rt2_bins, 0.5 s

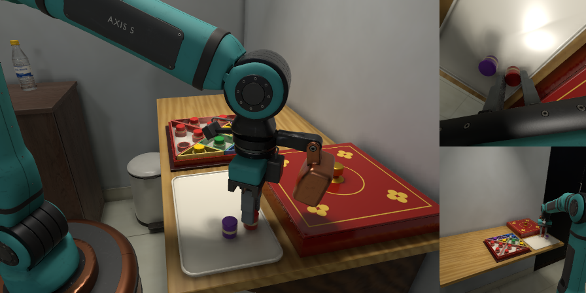R 589 -204 40, 0 0 -100, 48 88 0, 26. Camera 499 -579 366, 8 88 -46, 100 -10 0

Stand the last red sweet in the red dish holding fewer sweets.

0 121 143 174 128 128 128 201
